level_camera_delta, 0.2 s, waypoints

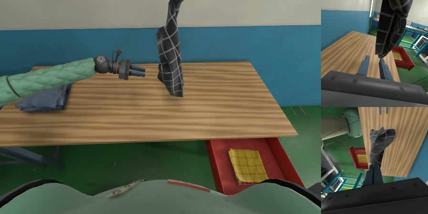R 57 158 572, 23 96 -17, -19 21 96, 2. L -94 495 576, 96 28 6, 6 0 -100, 28. Base. Head 0 54. Camera 1584, 0 82 57, 100 0 0

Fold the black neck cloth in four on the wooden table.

R500499500505492498498 L496500499500499498500 B500500500 E500500
